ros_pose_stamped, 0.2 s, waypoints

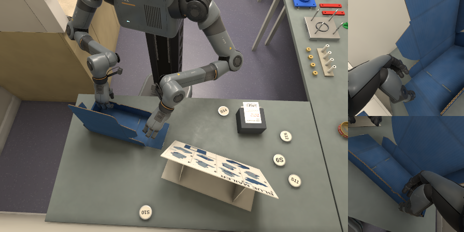R 425 -102 87, -20 -3 -98, 97 14 -20, 25, tips 17 26 123, 25 68 125, 6 67 125, -14 68 121. L 503 145 115, -1 -23 -97, -98 20 -4, 48, tips 17 -15 124, 26 -79 125, 6 -79 124, -16 -80 121. Base. Camera 813 360 1020, -39 -13 -91, -30 95 -1
right_pose: {position: {x: 0.4252, y: -0.1022, z: 0.0874}, orientation: {x: -0.650, y: -0.753, z: 0.075, w: 0.065}}
right_gripper: {position: 0.0246}
right_thumb: {thumb_x: 0.0169, thumb_y: 0.0263, thumb_z: 0.1234}
right_index: {index_x: 0.0254, index_y: 0.0676, index_z: 0.1245}
right_middle: {middle_x: 0.0056, middle_y: 0.0673, middle_z: 0.1251}
right_ring: {ring_x: -0.0145, ring_y: 0.0682, ring_z: 0.1213}
left_pose: {position: {x: 0.5031, y: 0.1448, z: 0.1147}, orientation: {x: 0.625, y: -0.772, z: 0.086, w: 0.075}}
left_gripper: {position: 0.0478}
left_thumb: {thumb_x: 0.0169, thumb_y: -0.0148, thumb_z: 0.1235}
left_index: {index_x: 0.0265, index_y: -0.0789, index_z: 0.1246}
left_middle: {middle_x: 0.0056, middle_y: -0.0792, middle_z: 0.1244}
left_ring: {ring_x: -0.0155, ring_y: -0.0795, ring_z: 0.1211}
base: {forward: 0.0000, left: 0.0000, turn_left: 0.000}

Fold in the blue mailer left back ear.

right_pose: {position: {x: 0.4230, y: -0.1014, z: 0.0367}, orientation: {x: -0.650, y: -0.753, z: 0.076, w: 0.064}}
right_gripper: {position: 0.0135}
right_thumb: {thumb_x: 0.0169, thumb_y: 0.0313, thumb_z: 0.1234}
right_index: {index_x: 0.0253, index_y: 0.0613, index_z: 0.1245}
right_middle: {middle_x: 0.0056, middle_y: 0.0613, middle_z: 0.1241}
right_ring: {ring_x: -0.0133, ring_y: 0.0599, ring_z: 0.1213}
left_pose: {position: {x: 0.5739, y: 0.1590, z: 0.0795}, orientation: {x: 0.631, y: -0.768, z: 0.087, w: 0.074}}
left_gripper: {position: 0.0479}
left_thumb: {thumb_x: 0.0170, thumb_y: -0.0146, thumb_z: 0.1235}
left_index: {index_x: 0.0266, index_y: -0.0783, index_z: 0.1246}
left_ring: {ring_x: -0.0160, ring_y: -0.0798, ring_z: 0.1211}
base: {forward: 0.0000, left: 0.0000, turn_left: -0.001}
